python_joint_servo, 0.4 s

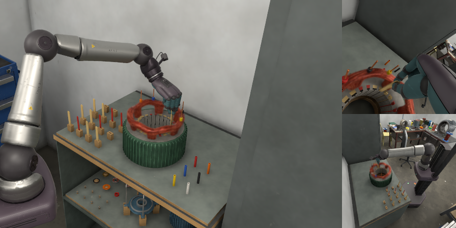R joints -53 42 -53 77 -8 61 77, 621 86 221, 5 -7 -100, 48 -87 9, 0, tips 16 41 125, 17 53 126, 6 45 62, -10 43 56, -22 41 51. Torso joints 638. Base. Camera 18 -918 951, 43 72 -54, 88 -47 7
arm.servo_j([-0.931, 0.730, -0.928, 1.337, -0.147, 1.070, 1.347])
arm.gripper.move(0.000)
arm.move_thumb(0.016, 0.041, 0.125)
arm.move_index(0.017, 0.053, 0.126)
arm.move_middle(0.006, 0.045, 0.062)
arm.move_ring(-0.010, 0.043, 0.056)
arm.move_little(-0.022, 0.041, 0.051)
torso.move(0.638)
base.move(0.000, 0.000, 0.000)

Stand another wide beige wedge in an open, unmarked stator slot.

arm.servo_j([-0.930, 0.734, -0.926, 1.338, -0.145, 1.068, 1.348])
arm.move_thumb(0.016, 0.044, 0.124)
arm.move_index(0.017, 0.050, 0.125)
arm.move_ring(-0.011, 0.042, 0.056)
arm.move_little(-0.021, 0.041, 0.051)
